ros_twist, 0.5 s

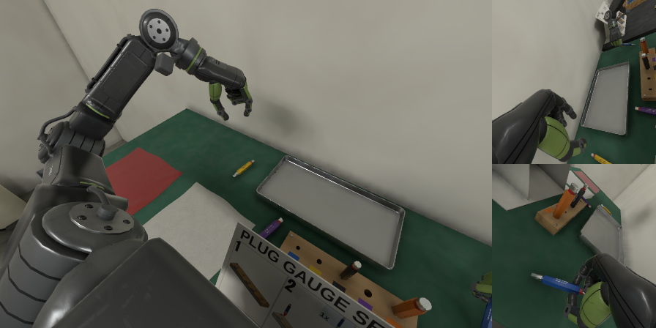R 480 -335 40, 1 1 -100, -9 100 1, 4, tips 18 32 107, 18 60 108, 7 44 68, -10 41 61, -21 40 55. L 423 331 303, 11 -13 -98, -63 75 -17, 22, tips 15 -21 124, 15 -73 125, 6 -44 74, -10 -40 66, -22 -39 60. Base. Camera 87 48 582, 55 41 -73, 60 -80 0

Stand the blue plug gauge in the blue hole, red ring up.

right_twist: {linear: {x: 0.000, y: 0.040, z: 0.076}, angular: {x: 0.04, y: -0.13, z: 0.12}}
right_gripper: {position: 0.000}
right_thumb: {thumb_x: 0.000, thumb_y: 0.010, thumb_z: -0.004}
right_index: {index_x: 0.002, index_y: -0.008, index_z: -0.002}
right_middle: {middle_x: 0.000, middle_y: 0.000, middle_z: 0.000}
right_ring: {ring_x: 0.000, ring_y: 0.002, ring_z: -0.003}
right_little: {little_x: -0.001, little_y: 0.002, little_z: -0.002}
left_twist: {linear: {x: 0.000, y: 0.000, z: 0.000}, angular: {x: 0.00, y: 0.00, z: 0.00}}
left_gripper: {position: 0.022}
left_thumb: {thumb_x: 0.000, thumb_y: 0.000, thumb_z: 0.000}
left_index: {index_x: 0.000, index_y: 0.000, index_z: 0.000}
left_middle: {middle_x: 0.000, middle_y: 0.000, middle_z: 0.000}
left_ring: {ring_x: 0.000, ring_y: 0.000, ring_z: 0.000}
left_little: {little_x: 0.000, little_y: 0.000, little_z: 0.000}
cmd_vel: {linear: {x: 0.000, y: 0.000}, angular: {z: 0.000}}
